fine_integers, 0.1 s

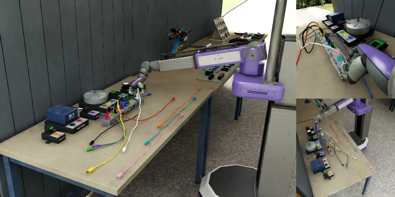R 745 121 46, -41 53 -74, 87 48 -14, 0, tips 18 34 105, 18 62 104, 7 33 70, -7 29 64, -18 31 56. Base. Camera 110 1986 805, 27 -89 -37, -96 -29 1
74491,12082,4645,-12883,-20665,-3219,0,1772,3361,10534,1844,6175,10426,681,3284,7018,-744,2874,6372,-1763,3088,5601,0,0,0

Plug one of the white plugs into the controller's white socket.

75173,10848,6502,-12996,-20805,-3098,1138,1672,2461,10434,1644,7175,10526,681,3384,7618,-844,2774,6972,-1763,3088,6401,-4,3,-1
